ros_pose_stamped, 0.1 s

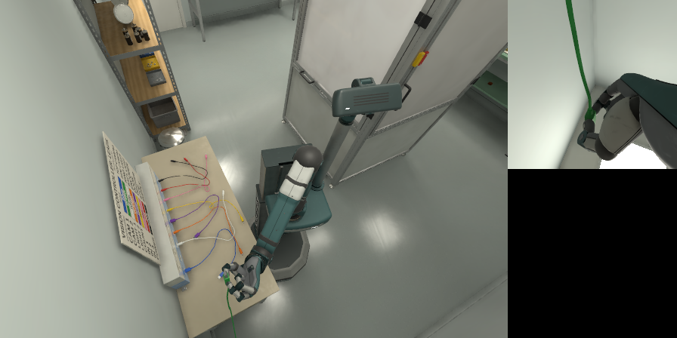R 383 -318 654, -14 -63 76, 90 23 36, 4, tips 18 33 106, 18 59 108, 6 45 63. Base. Camera 475 -269 1283, -53 10 -84, 18 98 1
pose: {position: {x: 0.3828, y: -0.3182, z: 0.6544}, orientation: {x: 0.319, y: 0.128, z: -0.531, w: 0.775}}
gripper: {position: 0.0044}
thumb: {thumb_x: 0.0183, thumb_y: 0.0329, thumb_z: 0.1063}
index: {index_x: 0.0183, index_y: 0.0594, index_z: 0.1083}
middle: {middle_x: 0.0063, middle_y: 0.0452, middle_z: 0.0628}
base: {forward: 0.0000, left: 0.0000, turn_left: 0.000}

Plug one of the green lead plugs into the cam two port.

pose: {position: {x: 0.3763, y: -0.3123, z: 0.6700}, orientation: {x: 0.299, y: 0.083, z: -0.557, w: 0.770}}
gripper: {position: 0.0000}
thumb: {thumb_x: 0.0189, thumb_y: 0.0440, thumb_z: 0.1010}
index: {index_x: 0.0210, index_y: 0.0457, index_z: 0.1001}
middle: {middle_x: 0.0063, middle_y: 0.0453, middle_z: 0.0629}
base: {forward: 0.0001, left: 0.0000, turn_left: 0.000}
